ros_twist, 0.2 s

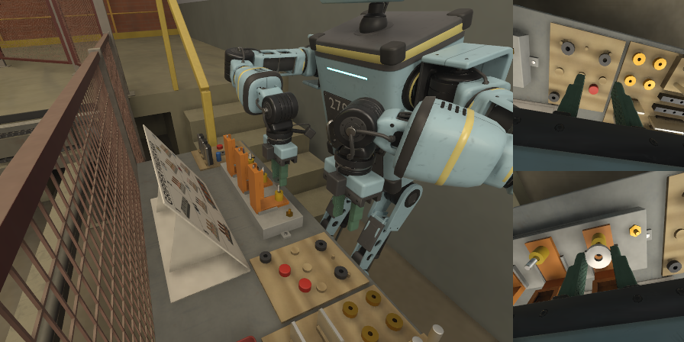R 376 59 116, 0 0 -100, 0 100 0, 33. L 357 316 163, -1 1 -100, 0 100 1, 38. Base. Camera 683 643 546, -32 -79 -52, -92 40 -4

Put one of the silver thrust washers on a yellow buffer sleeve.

right_twist: {linear: {x: 0.008, y: 0.003, z: -0.026}, angular: {x: 0.00, y: 0.00, z: 0.00}}
right_gripper: {position: 0.000}
left_twist: {linear: {x: 0.000, y: 0.000, z: 0.000}, angular: {x: 0.00, y: 0.00, z: 0.00}}
left_gripper: {position: 0.038}
cmd_vel: {linear: {x: 0.000, y: 0.000}, angular: {z: 0.00}}
